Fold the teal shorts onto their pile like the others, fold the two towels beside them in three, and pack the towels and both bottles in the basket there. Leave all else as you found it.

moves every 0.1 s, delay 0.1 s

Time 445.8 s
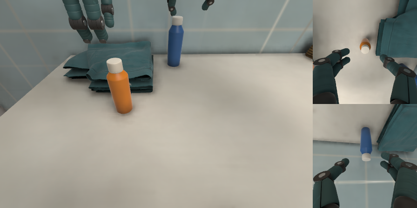C542 R520510359487577563402500480075t500453646i512546646m488546647e590474283 L475512314500600500497500600072t500545646i512456647m488456646e410464282 E500542

B500504500
B500502500
hold
hold
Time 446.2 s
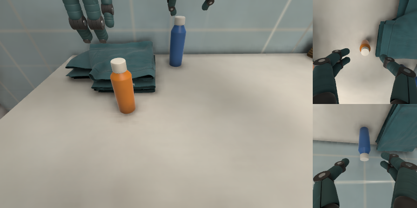C542 R520510359487577563402500480075t500453646i512546646m488546647e590474283 L475512314500600500497500600072t500545646i512456647m488456646e410464282 E500542

R500504503 L501502500
R499508506 L502505500
R499512508 L504510500
R499515511 L504512500
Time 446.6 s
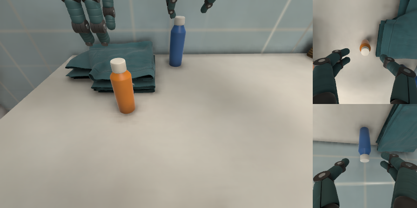C542 R520513361487577563402500480075t500453646i512546646m488546647e588475283 L476514314500600500497500600072t500545646i512456647m488456646e410465283 E500542

R499517512 L504513499
R498516512 L504514500
R498515512 L503516500
R498515512 L501516500
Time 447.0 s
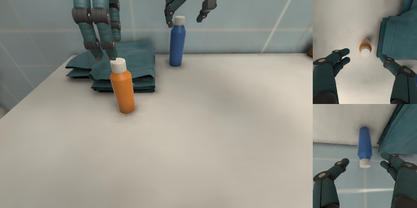C542 R519519366487577563402500480075t500453646i512546646m488546647e586478284 L478520314500600500497500600072t500545646i512456647m488456646e411468283 E500542

R498516512 L500517500
R498516511 L501518500
R498515511501499500500 L501519500
R498514512 L500519500
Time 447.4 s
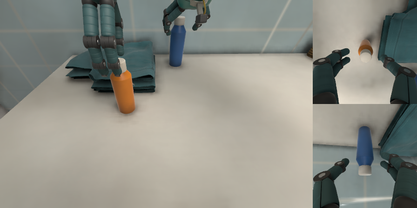C542 R518526371487577563402500480075t500453646i512546646m488546647e581481285 L478527313500600500497500600072t500545646i512456647m488456646e411472283 E500542

R498515512500500500500 L500521500
R497514511 L500521500
R498511509 L500518500
R499507506 L499513500
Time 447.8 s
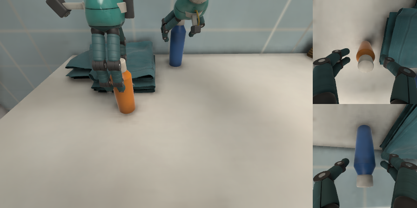C542 R517533377487577563402500480075t500453646i512546646m488546647e575484285 L478537313500600500497500600072t500545646i512456647m488456646e412477282 E500542

R500504503 L500507500
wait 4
Rt500503500i500498500m500498500 Lt500497500i500503500m500503500
Rt500504500i500497500m500497500 Lt500496500
Rt500502500i500498500m500498500 Lt500497500
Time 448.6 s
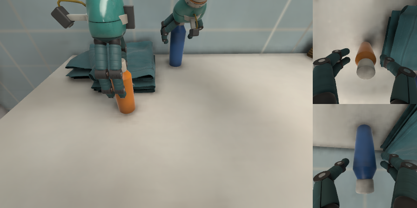C542 R517534378487577563402500480074t500454646i512545646m488545647e574484285 L478539313500600500497500600070t500544646i512457647m488457646e412478282 E500542

Rt500504500i500496500m500496500 Lt500496500i500503500m500503500
Rt500503500 Li500503500m500503500
Rt500504500 Lt500496500m500503500
Ri500497500m500497500 Li500503500m500503500
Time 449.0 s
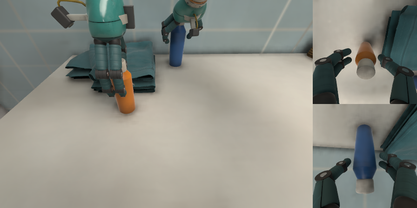C542 R517534378487577563402500480064t500459646i512541646m488541647e574484285 L478539313500600500497500600060t500538646i512461647m488462646e412478282 E500542

Rt500502500 Lt500497500
Rt500507499i500494499m500494499 Lt500493499i500506500m500506500
Rt500502500i500499500m500499500 Lt500498500i500502500m500501500
Rt500506499i500495500m500495500 Lt500494499i500505499m500505499
Rt500501500i500499500m500499500 Lt500499500i500501500m500501500
Rt500506500i500495500m500495500 Lt500495500i500504500m500504500
Rt500499500i500499500m500499500 Lt500491498i500507499m500507499
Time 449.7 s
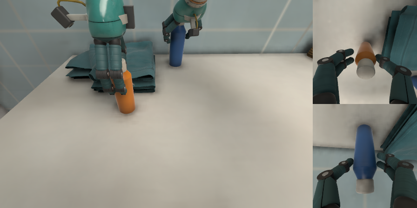C542 R517534378487577563402500480054t500465645i512536646m488536646e574484285 L478539313500600500497500600049t500533645i512467646m488466646e412478282 E500542

Ri500497500m500497500 Lt500492498i500506499m500506499
Rt500503500 Lt500492498i500507499m500506499
Rt500509499i500495500m500495500 Lt500497500i500502500m500503500
Rt500514498i500492499m500492499 Lt500495500i500504500m500506500
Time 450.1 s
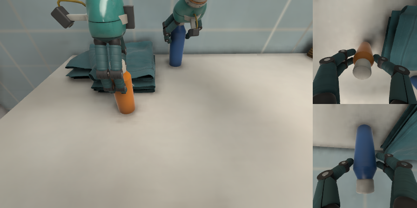C542 R517534378487577563402500480050t500466645i512533646m488533646e574484285 L478539313500600500497500600039t500527644i512472646m488470646e412478282 E500542

Rm500491499 Lt500494499i500505499m500507499
Rt500513497i500491498m500489498 Lt500490498i500507499m500509499
Ri500490498m500488498
Lt500488497i500508498m500510498
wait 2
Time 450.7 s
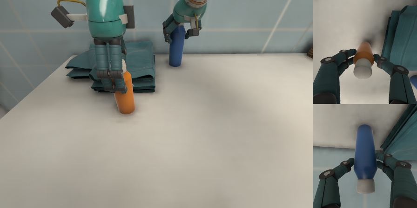C542 R517534378487577563402500480047t500468645i512531646m488533647e574484285 L478539313500600500497500600037t500527645i512473646m488471646e412478282 E500542

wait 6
R499499501
hold
hold
hold
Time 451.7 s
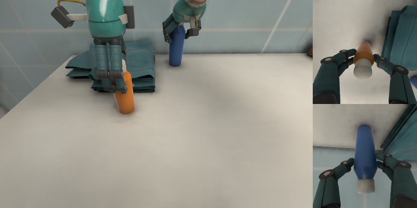C542 R517534378487577563402500480047t500468645i512531646m488533647e574484285 L478539313500600500497500600037t500527645i512473646m488471646e412478282 E500542

R500495500 L500495500
R500490500 L500490500
R500483499 L500484500500499499500
R500480498 L500481500
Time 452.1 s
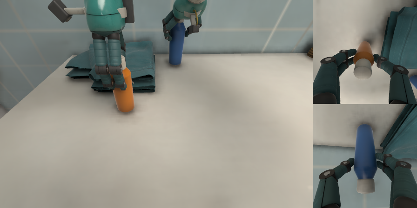C542 R517531378487577563402500480047t500468645i512531646m488533647e574483286 L478536313500600500497500600037t500527645i512473646m488471646e411477282 E500542

R500478498 L499479500
R500478498 L499479499
R499479496 L497479500
R498479495 L494479500
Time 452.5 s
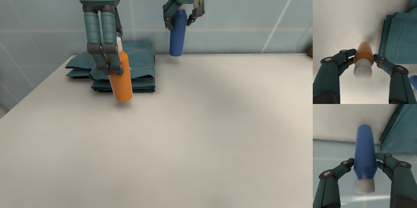C542 R517522377487577563402500479047t500468645i512531646m488533647e576479286 L478527313501600500496500600037t500527645i512473646m488471646e411473282 E500542

R498479494 L491479501
R497480493 L490480501
R497483492 L489483502
R496485492 L489485502
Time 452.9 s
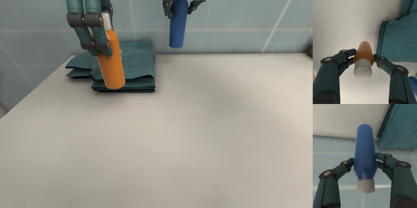C542 R516513374487577563402500479047t500468645i512531646m488533647e577475287 L474518314500600500496500600037t500527645i512473646m488471646e408468282 E500542

R494487492 L488486503
R493488491 L486488504
R491489489 L485489505
R488491488e498493501 L483490506
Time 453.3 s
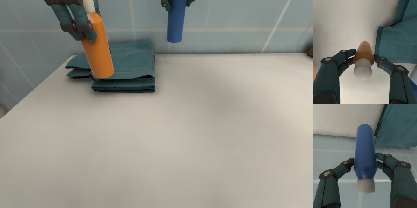C542 R513508370487577563402500479047t500468645i512531646m488533647e578473287 L468513315500600500496500600037t500527645i512473646m488471646e404465280 E500542

R486492487e496493502 L482491507
R485493486 L481492508
R487496488 L484495507
R491497492 L488497505
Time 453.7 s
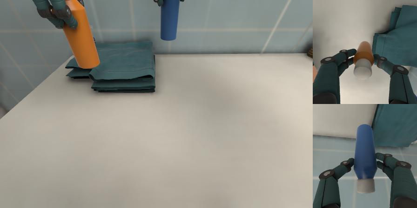C542 R507505365487577563402500479047t500468645i512531646m488533647e577470287 L460509319500600500496500600037t500527645i512473646m488471646e400463278 E500542

R495498495 L494498503
hold
hold
hold
hold
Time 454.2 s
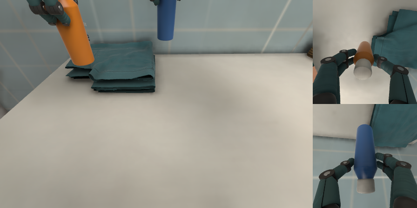C542 R505505363487577563402500479047t500468645i512531646m488533647e576470288 L458509320500600500496500600037t500527645i512473646m488471646e399462277 E500542

B500499500
B500497500
B500495500
B500494500
B500492500
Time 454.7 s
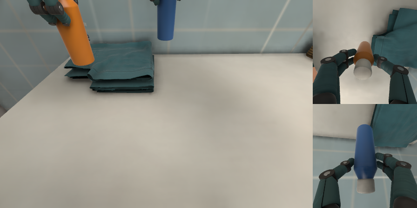C542 R505505363487577563402500479047t500468645i512531646m488533647e576470288 L458509320500600500497500600037t500527645i512473646m488471646e399462277 E500542

B500489500
B500487500
B500486500
B501484500
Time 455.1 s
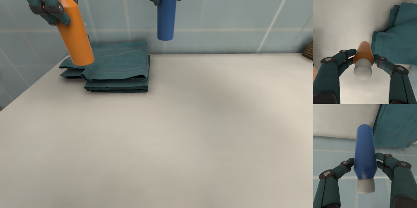C542 R505505363487577563402500479047t500468645i512531646m488533647e575470288 L458509320500600500497500600037t500527645i512473646m488471646e398462277 E500542

B501482501
B500480501
B500479500
B500477500
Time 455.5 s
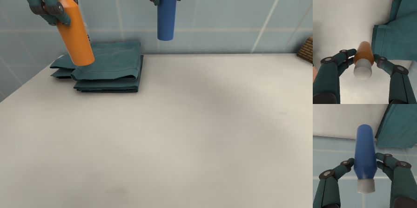C542 R505505363487577563402500479047t500468645i512531646m488533647e575470287 L458509320500600500497500600037t500527645i512473646m488471646e398462277 E500542

B500475500
B501474500
B501473500
B501471501
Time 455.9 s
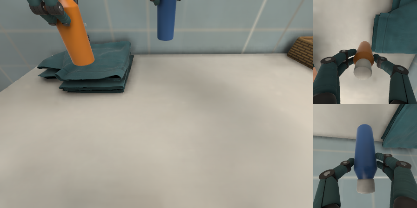C542 R505505363487577563402500479047t500468645i512531646m488533647e576470288 L458509320500600500496500600037t500527645i512473646m488471646e399462277 E500542

B500469501
B500468500
B500467500
B501467501
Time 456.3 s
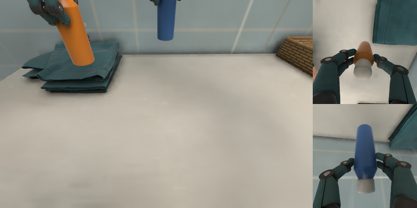C542 R505505363487577563402500479047t500468645i512531646m488533647e576470288 L458509320500600500496500600037t500527645i512473646m488471646e399462277 E500542

B501465501
B501464500
B500463500
B500463500
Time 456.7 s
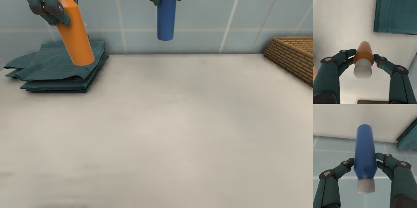C542 R505505363487577563402500479047t500468645i512531646m488533647e574470287 L458509320500600500496500600037t500527645i512473646m488471646e397462277 E500542

B501462501
Li500507499m500511497 B501461501
B501460501
B500460500
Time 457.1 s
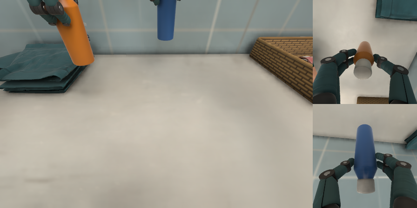C542 R505505363487577563402500479047t500468645i512531646m488533647e574470287 L458509320500600500497500600037t500527645i512473646m488471646e397462277 E500542

B500460500
B501460500
B501460501
B501459501
